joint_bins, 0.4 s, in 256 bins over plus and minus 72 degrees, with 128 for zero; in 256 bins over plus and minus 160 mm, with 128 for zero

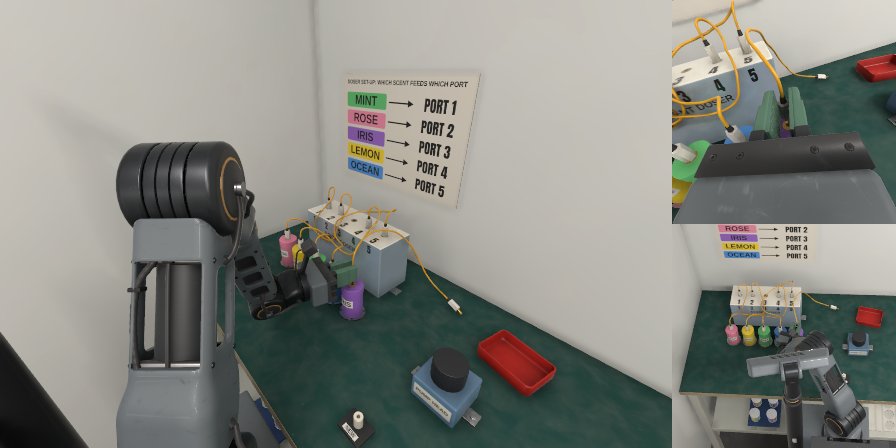R joints -50 22 134 67 -80 158, 449 201 127, 97 -25 0, -25 -97 0, 14. Torso joints 430. Base. Camera 94 -205 530, 55 69 -47, 78 -63 -2

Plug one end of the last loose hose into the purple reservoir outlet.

128 129 127 128 128 129 0 128 128 128 128
